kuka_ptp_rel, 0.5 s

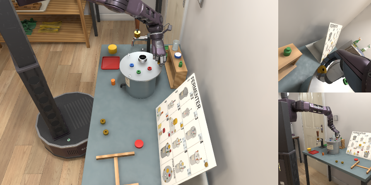R joints 80 47 -125 65 -109 74 -40, 474 -444 944, 0 0 -100, -31 -95 0, 24, tips 15 20 105, 20 56 106, 5 57 105, -8 36 47, -18 35 43. Torso joints 838. Base. Camera -65 -1129 1722, 34 55 -76, 86 -51 1

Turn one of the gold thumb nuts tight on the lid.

PTP_REL {A1 -0.67, A2 15.51, A3 1.47, A4 17.57, A5 -32.27, A6 -23.93, A7 -27.46}
GRIP(34.4)
SET_thumb({thumb_x -0.6, thumb_y -2.3, thumb_z 0.1})
SET_index({index_x 0.0, index_y 3.4, index_z 0.0})
SET_middle({middle_x 0.0, middle_y 3.0, middle_z 0.0})
SET_ring({ring_x 0.2, ring_y -0.7, ring_z 5.7})
SET_little({little_x 0.6, little_y -2.1, little_z 6.2})
